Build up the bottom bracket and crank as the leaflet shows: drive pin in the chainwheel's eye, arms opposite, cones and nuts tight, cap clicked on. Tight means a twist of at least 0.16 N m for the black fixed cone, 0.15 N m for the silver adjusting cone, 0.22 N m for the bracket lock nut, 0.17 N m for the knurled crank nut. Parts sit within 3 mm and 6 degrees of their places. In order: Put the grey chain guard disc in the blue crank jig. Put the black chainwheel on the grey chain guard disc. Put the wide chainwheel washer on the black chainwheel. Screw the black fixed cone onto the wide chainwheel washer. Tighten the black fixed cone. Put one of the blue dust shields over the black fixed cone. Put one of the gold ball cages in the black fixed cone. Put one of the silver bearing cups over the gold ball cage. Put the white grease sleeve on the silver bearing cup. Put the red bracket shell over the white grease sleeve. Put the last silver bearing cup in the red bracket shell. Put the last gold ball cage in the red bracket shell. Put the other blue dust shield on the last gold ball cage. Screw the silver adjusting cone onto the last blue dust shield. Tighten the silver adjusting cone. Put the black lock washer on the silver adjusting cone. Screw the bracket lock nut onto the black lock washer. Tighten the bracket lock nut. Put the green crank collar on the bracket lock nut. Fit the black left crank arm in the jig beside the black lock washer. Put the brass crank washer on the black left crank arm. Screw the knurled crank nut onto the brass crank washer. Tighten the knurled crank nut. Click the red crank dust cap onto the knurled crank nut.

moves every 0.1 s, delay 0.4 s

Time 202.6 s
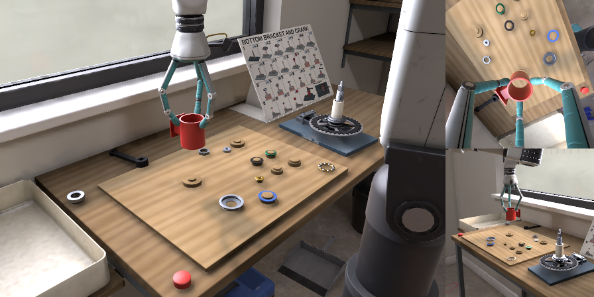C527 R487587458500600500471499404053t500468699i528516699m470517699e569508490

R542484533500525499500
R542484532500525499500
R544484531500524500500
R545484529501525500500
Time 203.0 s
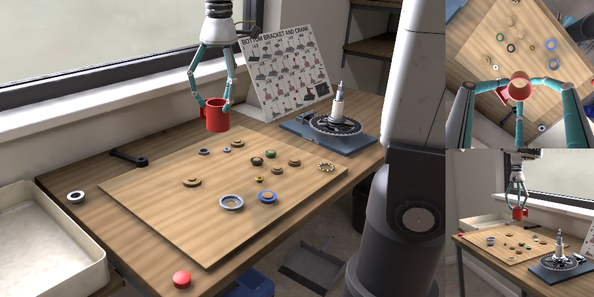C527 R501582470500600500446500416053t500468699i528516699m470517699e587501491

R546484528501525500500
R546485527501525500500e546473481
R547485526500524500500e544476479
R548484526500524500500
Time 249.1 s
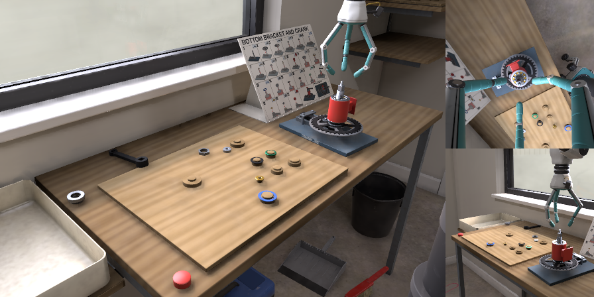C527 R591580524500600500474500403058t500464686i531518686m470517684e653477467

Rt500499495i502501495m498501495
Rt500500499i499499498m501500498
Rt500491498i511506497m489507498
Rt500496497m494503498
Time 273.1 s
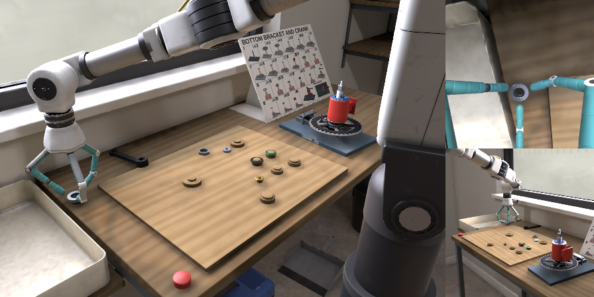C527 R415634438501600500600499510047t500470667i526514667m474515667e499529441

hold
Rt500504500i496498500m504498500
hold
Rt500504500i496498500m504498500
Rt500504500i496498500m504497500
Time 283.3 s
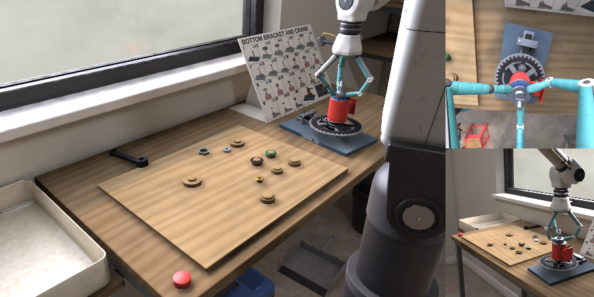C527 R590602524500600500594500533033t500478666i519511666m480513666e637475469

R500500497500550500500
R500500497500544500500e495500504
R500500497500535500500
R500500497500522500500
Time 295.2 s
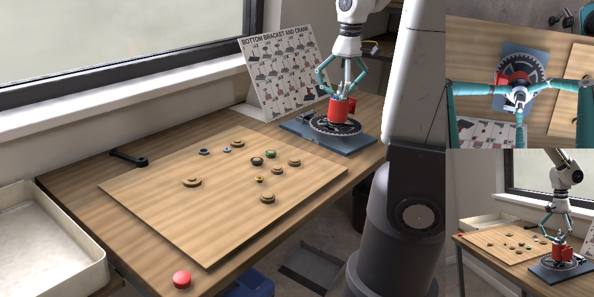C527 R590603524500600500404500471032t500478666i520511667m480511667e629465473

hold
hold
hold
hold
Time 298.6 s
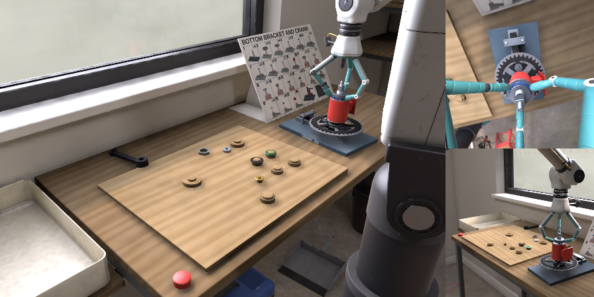C527 R590603524500600500600500499046t500470667i525515667m475515668e637475470

R499498498500430500500e502510500
R499498498500430500500
R500499498500433500500
R500499499500452500500
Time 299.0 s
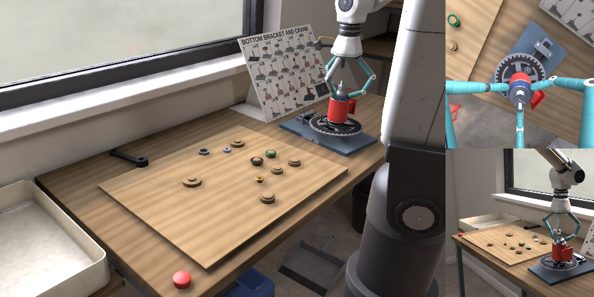C527 R590603524500600500570500571046t500470667i525515667m475515668e638477469

R499499499500473500500
hold
hold
hold
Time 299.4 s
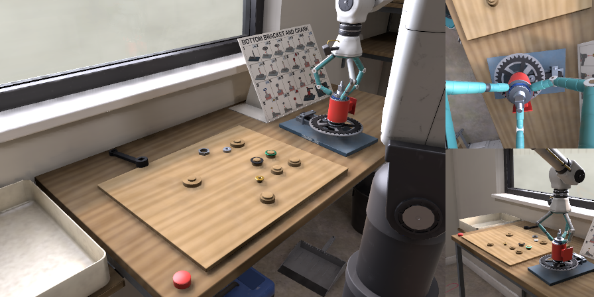C527 R590603524500600500497500600046t500470667i525515667m475515668e640479468

R500498498
Rt500505500i496498500m504497500
R500498498500501500500
R500499499500502500500t500505500i496498500m504497500
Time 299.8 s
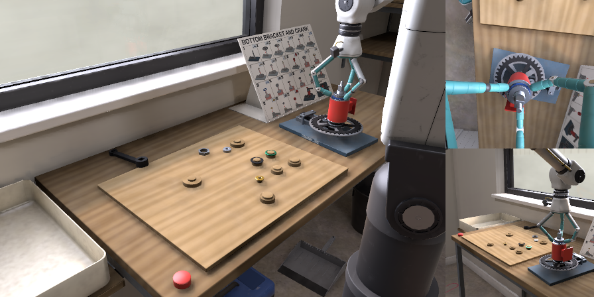C527 R590603524500600500465500594046t500470667i525515667m475515668e640479468

R499499499500503500500t500505500i496497500m504497500
R499499499500507500500t500505500i496497500m500500499
R499499498500514500500t500502499i498499499m503498499e498503502
R499499498500528500500t500507495i492496495m509495495
R499499499500546500500t500509495i489494494m512492494e497502503
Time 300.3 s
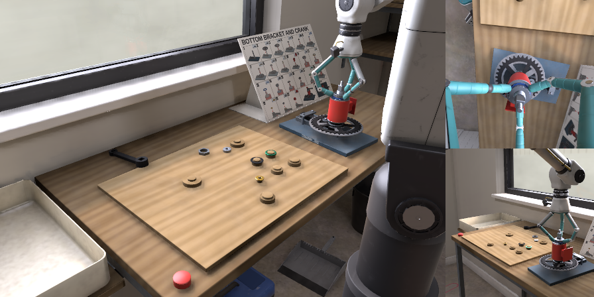C527 R590603524500600500466500594038t500475667i522513667m478513668e640479468

R499498499500559500500
R499498499500567500500
R499498498500569500500t500509495i489493494m512492494e495498504
R499498498500570499500t500510494i488492493m513491493
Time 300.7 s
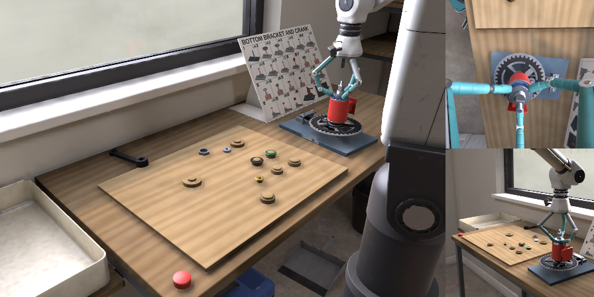C527 R590603524500600500480500598034t500478667i520512667m479513667e640479468

R499498498500571500500t500512493i486492492m514490492
R499498498500571500500t500511494e493496505
R499497498500571500500
R499497498500570500500i486491493e495499504
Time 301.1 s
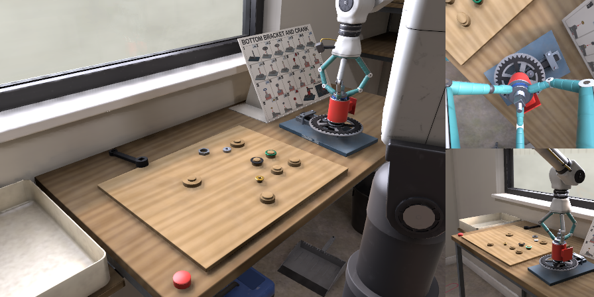C527 R590603524500600500548500588033t500478666i519512667m480512667e639478469

R499497498500570500500
R499497498500570500500
R499497498500571500500
R499497498500571499500e493498505
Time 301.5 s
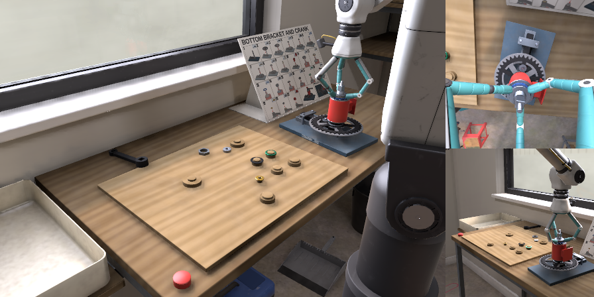C527 R590603524500600500597500526032t500479666i519512666m480512667e637476470

R499497498500571500500
R499497498500570500500
R499497498500570500500
R498497498500570499500e491497506
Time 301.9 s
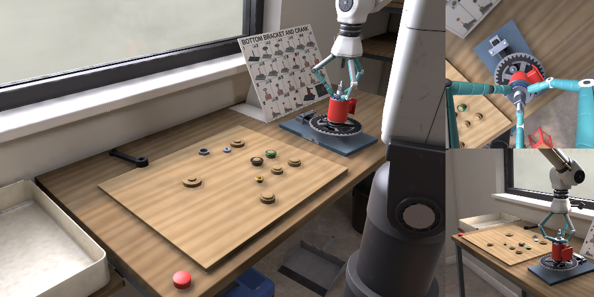C527 R590603524500600500586500449032t500478666i519512666m481512667e636473470

R498497498500571499500
R498497498500571499500
R499497498501571500500
R499497499501570500500e492498505
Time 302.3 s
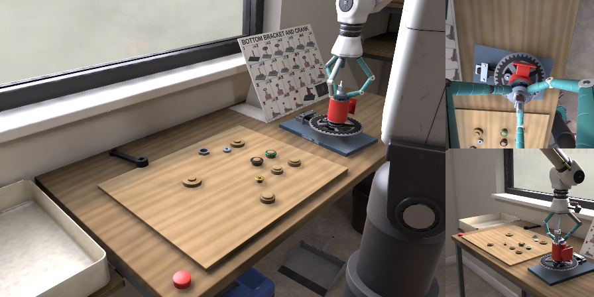C527 R590603524499600499523500403032t500478666i519511666m481512667e634471471

R499497499500570500500
R499497499500571500500
R499497499500571500500
R499497499500571500500
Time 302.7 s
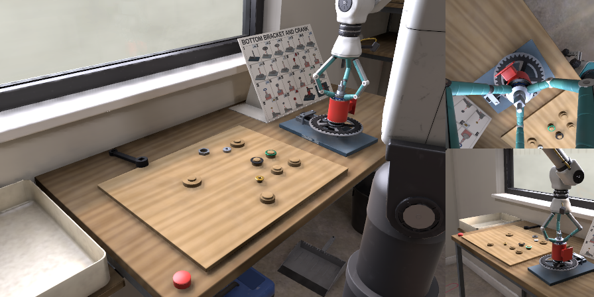C527 R590603524500600500446500416032t500478666i519511666m481512667e631468472

R499497498500570500500e489497506
R499497498500570500500
R500497498500558500500i486493493m513490493
R500497498500537500500
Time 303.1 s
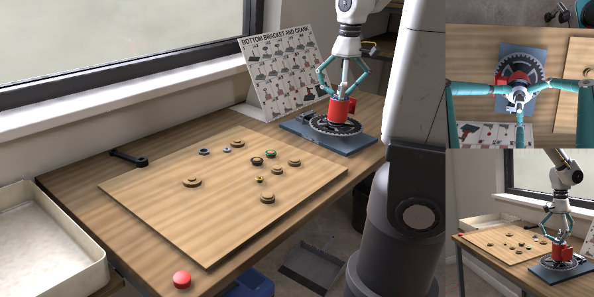C527 R590603524500600500402500481032t500478666i519511666m481512667e628465474

hold
R500497498500506500500
hold
hold
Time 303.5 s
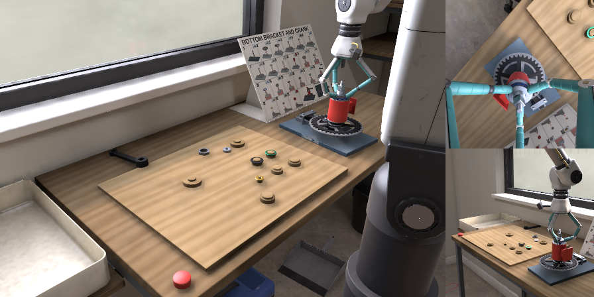C527 R590603524500600500412500548032t500478666i519511666m480511667e625462475

hold
hold
hold
hold
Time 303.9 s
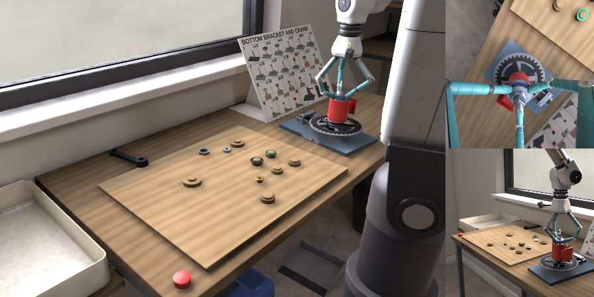C527 R590603524500600500426500567032t500478666i518512666m480511667e624461475

R500496498i487491493m514490492
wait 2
R500496498500499500500t500506497i493495496m507495496
R500497498500496500500t500501500i499500500m501500500
R500497498500489500500t500499500i500501500m499500500
R500497498501480500500t500499500i501501500m499501500
R500498498501463500500t500498499i502500499m499501499e508511499
R500498498500447500500t500497499i502500499m499501499
R500499498500436499500t500495501i505502500m497502500
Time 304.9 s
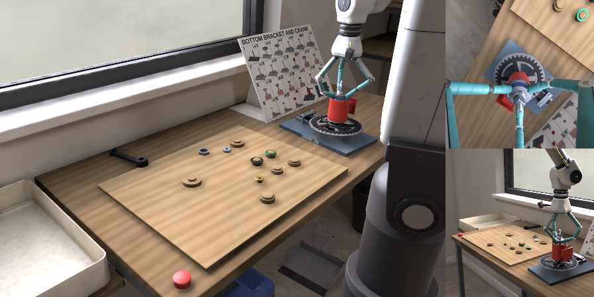C527 R590603524500600500425500566034t500477666i519512667m479512667e624461475

R500499499500432499500e510517499
R500499499500430500500t500498501
R500499499500430500500i501500500
R500499498500430500500
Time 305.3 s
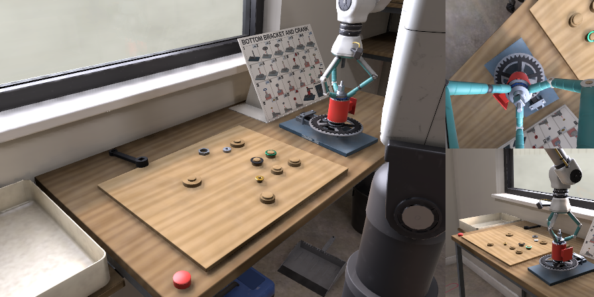C527 R590603524500600500407500536039t500474666i521513667m477513667e626463474

R499499498501430500500e507514499
R499498499501429500500
R500498499500429500500
R500498499500429500500
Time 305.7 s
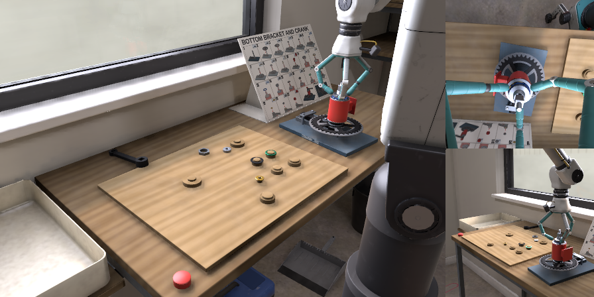C527 R590603524500600500409500459046t500470667i525515667m475514667e630466473

R500499498500430500500e506513499
R499499499501430500500
R500499499501430500500
R500498499501430500500e504512500
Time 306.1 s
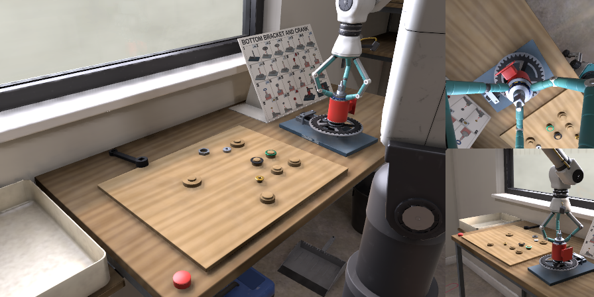C527 R590603524500600500457500410046t500470667i526515667m475514667e632469472

R499499498500429500500
R499498499500429500500
R500499498500429500500e503512500
R499499499500430500500
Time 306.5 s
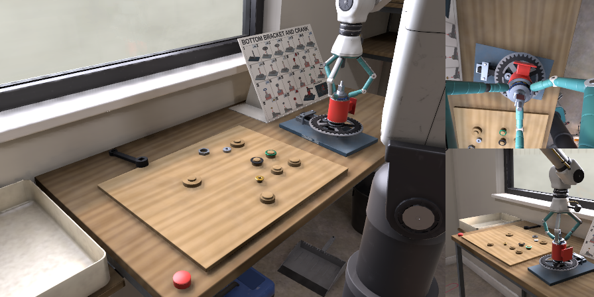C527 R590603524500600500544500410046t500470667i526515667m475514667e635472471

R500499498501430500500
R499498498501430500500e504511499
R499498498500430500500
R499498499500429500500
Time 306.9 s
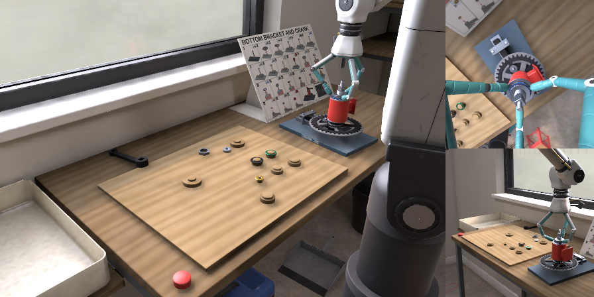C527 R590603524500600500595500470046t500470667i526515667m475514667e636474470

R500499499500429500500e501511501
R499499499500429500500
R500499499500430500500
R500498499500430500500e502511500
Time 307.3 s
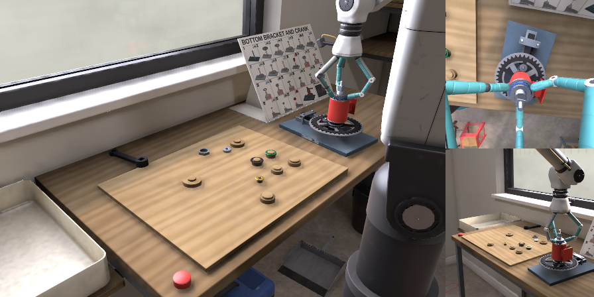C527 R590603524500600500588500547046t500470667i526515667m475514667e638476469

R500498498500433500500
R499498498500452500500
R500499498500473500500
hold
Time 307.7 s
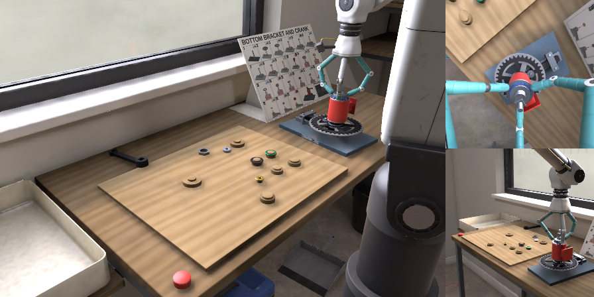C527 R590603524500600500527500596046t500470667i526515667m475514667e639478468

hold
hold
hold
R499499499501501500500t500505500i496498500m504498500
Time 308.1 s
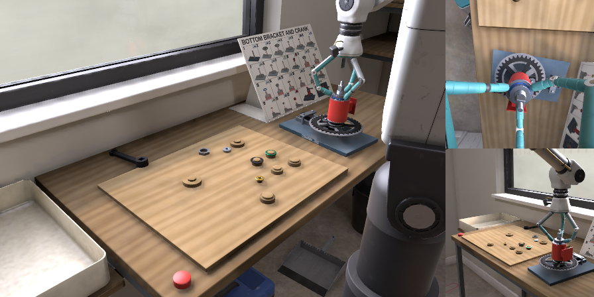C527 R590603524500600500470500595046t500470667i526515667m475514667e640480468

hold
R499498499500502500500t500505500i496498500m504498500
R499498498500504500500t500505500i496498500m504498500
R499498498500511500500t500501500i496497500m500500501
R499499498500520500500i500499500m501499500
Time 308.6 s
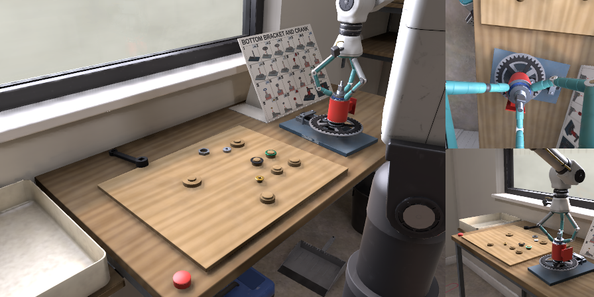C527 R590603524500600500465500594044t500472667i525514667m476514667e640480468

R500499499500537500500t500505497i495497497m507495496
R500499499500553500500t500510495i489494494m513492493e495500504
R500499499500564500500m511493494
R500498498500569500500i488495494m511493494
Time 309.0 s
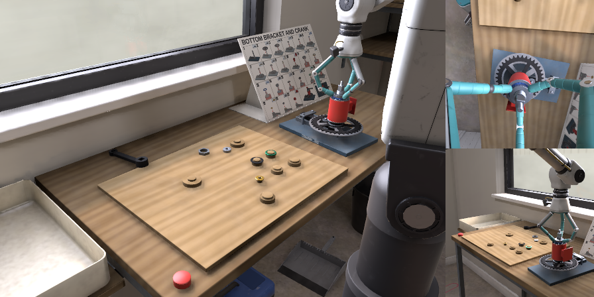C527 R590603524500600500470500595035t500477668i520512667m479513668e640480468

R500498498500570500500t500510495i487494494m513492493e494499505
R500498498500570500500t500511494i485493492m514491492
R500498498500570500500m515490492
R500498498500571500500t500511494e495499504
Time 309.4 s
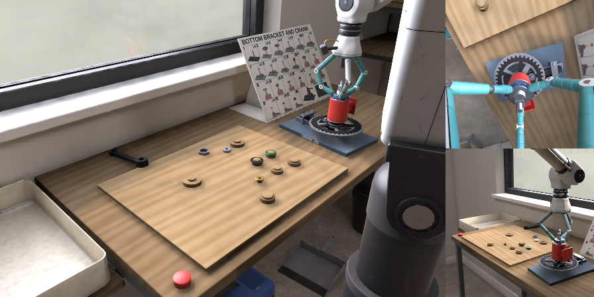C527 R590603524500600500520500598033t500478666i521511667m480512667e639479468

R500498497500571500500m515491492
R500498497500571500500
R500498497500570500500
R500498497500570500500
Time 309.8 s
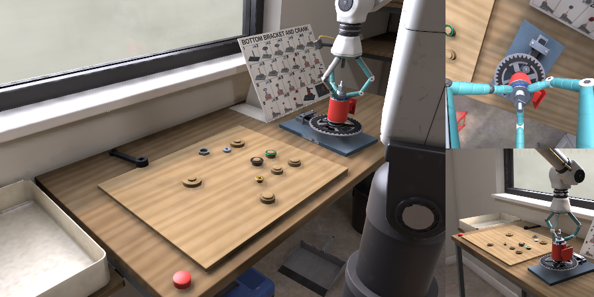C527 R590603524500600500584500554033t500479666i521511667m480512667e638477469

R500498497500570500500e494497504
R500498497500571501500
R499498497500571501500
R499498497501571500500e494497504
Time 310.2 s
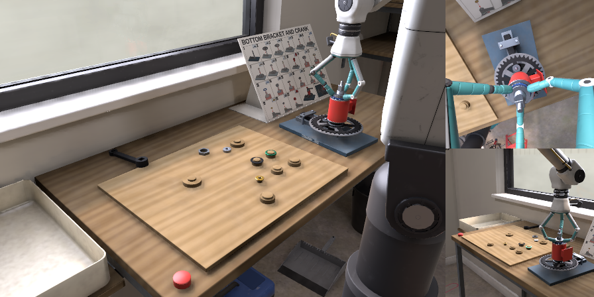C527 R590603524500600500599500486033t500479666i521511666m480512667e636474470

R499498497500570500500
R499498497500570500500
R499498497500570500500
R498497497500571500500e492497505
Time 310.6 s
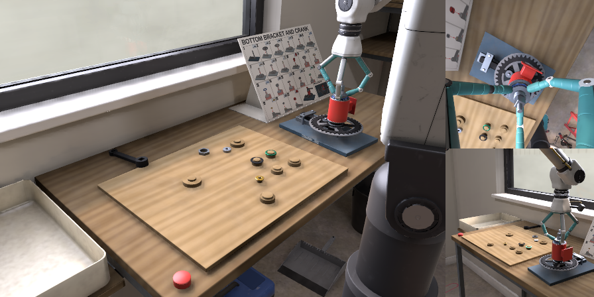C527 R590603524500600499551500414033t500478666i521511666m480512667e635472471

R498497497501571500500
R498497498501571500500
R498497498500570500500
R498497498500570500500e490497506
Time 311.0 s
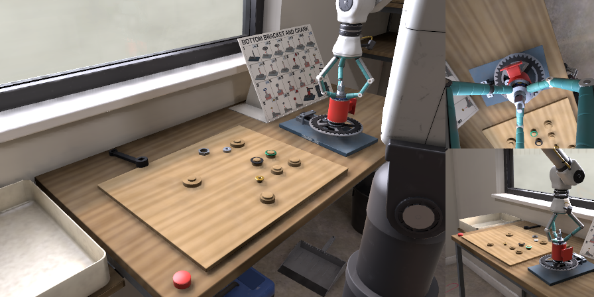C527 R591603524500600499473499404033t500478666i520510666m480512667e633469472

R498498498500570500500
R499497498500571500500
R499497498500571500500e489497506
R499497499500567499500
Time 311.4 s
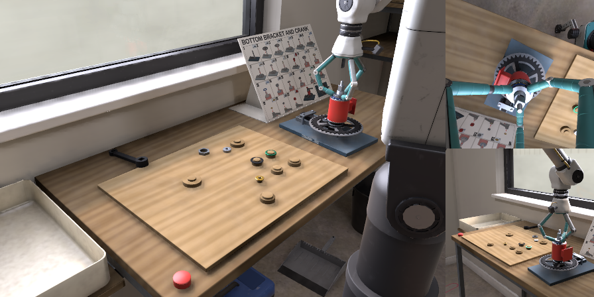C527 R590603524500600500412500452033t500478666i520511666m480512667e630466473

R499497499500548499500
hold
R500497499500510500500
hold
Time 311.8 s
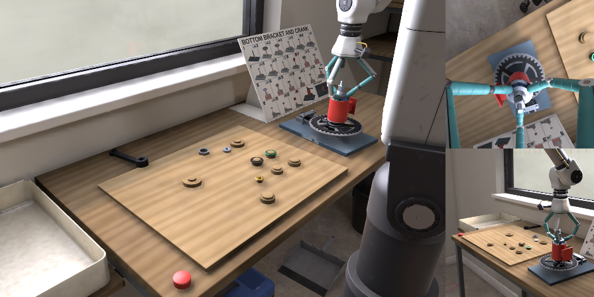C527 R590603524499600500405500530033t500478666i520511667m480512667e627463474

hold
Rt500511495i484493492m516492492
hold
hold
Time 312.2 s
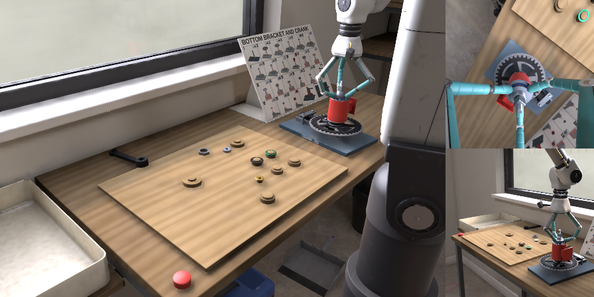C527 R590603524500600500425500566033t500478666i520511666m480512667e625462475

hold
R499498500
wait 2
R499498500500499500500t500508496i488495494m512494494
R500498500500496500500t500503499i496498498m504498498
R500498500500489500500t500499500i500500501m500500501
R500499499500480500500t500499500i501501500m499501500
